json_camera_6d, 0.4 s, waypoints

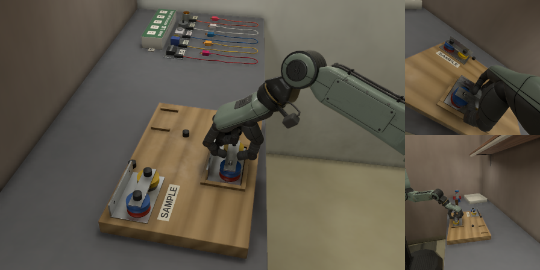R 66 51 853, -2 80 60, -97 -15 17, 11, tips 22 34 129, 25 75 131, 8 54 76, -13 51 67. Base. Camera 633, 3 -78 -62
{"arm": {"position": [0.066, 0.051, 0.853], "rotation": [-0.226, 0.580, -0.783, -0.974, -0.150, 0.170], "gripper": 0.011, "thumb": [0.022, 0.034, 0.129], "index": [0.025, 0.075, 0.131], "middle": [0.008, 0.054, 0.076], "ring": [-0.013, 0.051, 0.067]}, "base": [0.000, 0.000, 0.000]}

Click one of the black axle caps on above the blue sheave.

{"arm": {"position": [0.066, 0.039, 0.844], "rotation": [-0.227, 0.580, -0.783, -0.974, -0.151, 0.170], "gripper": 0.022, "thumb": [0.022, 0.028, 0.129], "index": [0.023, 0.084, 0.130], "middle": [0.008, 0.053, 0.086], "ring": [-0.013, 0.048, 0.078]}, "base": [0.000, 0.000, 0.000]}
